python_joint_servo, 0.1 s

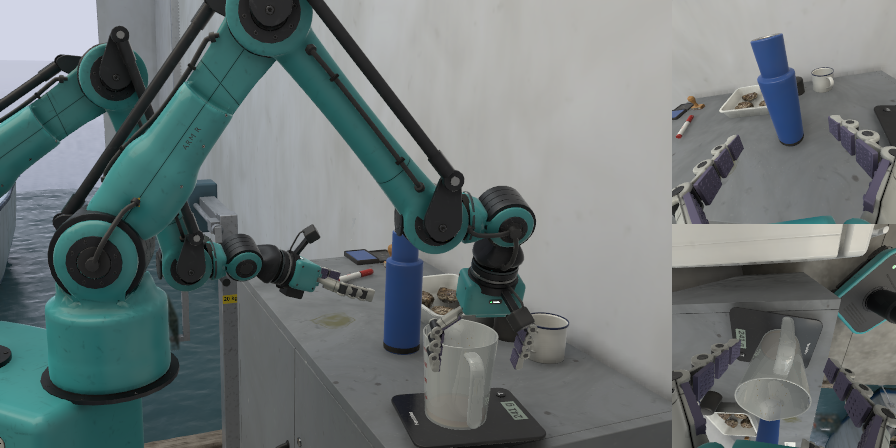R joints 59 35 140 16 90 90, 354 -589 145, 23 14 -96, -51 86 1, 114. L joints -43 55 162 -19 22 20, 584 -298 156, 76 -55 -36, -58 -81 0, 116. Torso joints 309. Camera -605 -776 590, 89 39 -23, 40 -91 2
right.servo_j([1.038, 0.619, 2.443, 0.275, 1.572, 1.575])
right.gripper.move(0.114)
left.servo_j([-0.751, 0.954, 2.828, -0.324, 0.382, 0.350])
left.gripper.move(0.116)
torso.move(0.309)

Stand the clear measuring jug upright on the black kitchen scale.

right.servo_j([1.066, 0.494, 2.283, 0.275, 1.578, 1.546])
right.gripper.move(0.116)
left.servo_j([-0.751, 0.954, 2.827, -0.323, 0.383, 0.349])
